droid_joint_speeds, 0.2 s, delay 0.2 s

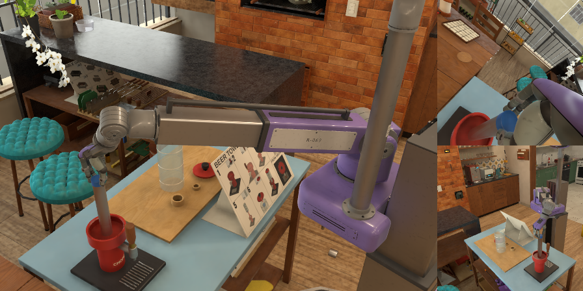R joints -60 100 252 -25 -79 50, 505 652 355, -8 -2 -100, 98 17 -8, 28, tips 15 23 121, 22 65 123, 4 67 123, -12 58 119, -28 60 108. Torso joints 712. Base. Camera -422 1083 1096, 60 -59 -54, -70 -72 1

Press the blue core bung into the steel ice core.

[0.00, 0.02, -0.003, 0.00, -0.01, 0.00, 0.86, 0.002, -0.005, 0.001, 0.000, 0.000, 0.000, -0.002, -0.005, 0.000, 0.000, 0.000, 0.000, 0.000, 0.000, 0.000, 0.003, 0.000, 0.000, 0.00]
